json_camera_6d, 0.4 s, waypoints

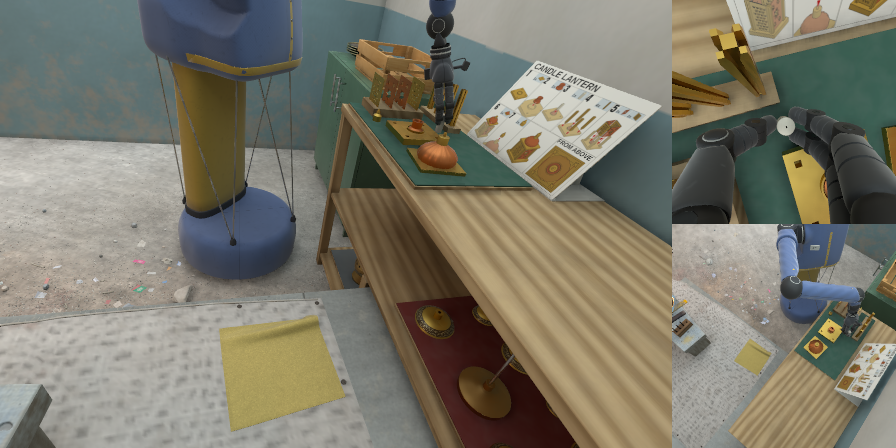R 346 -351 1119, 18 84 51, -8 53 -85, 14, tips 0 -20 177, 15 15 178, -15 17 178. Camera 1191, 16 -79 -59
{"arm": {"position": [0.346, -0.351, 1.119], "rotation": [0.980, -0.112, -0.162, -0.079, 0.528, -0.845], "gripper": 0.014, "thumb": [0.000, -0.020, 0.177], "index": [0.015, 0.015, 0.178], "middle": [-0.015, 0.017, 0.178]}}

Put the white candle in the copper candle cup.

{"arm": {"position": [0.346, -0.353, 1.118], "rotation": [0.982, -0.106, -0.159, -0.080, 0.532, -0.843], "gripper": 0.000, "thumb": [0.000, -0.013, 0.175], "index": [0.015, 0.014, 0.178], "middle": [-0.015, 0.013, 0.177]}}
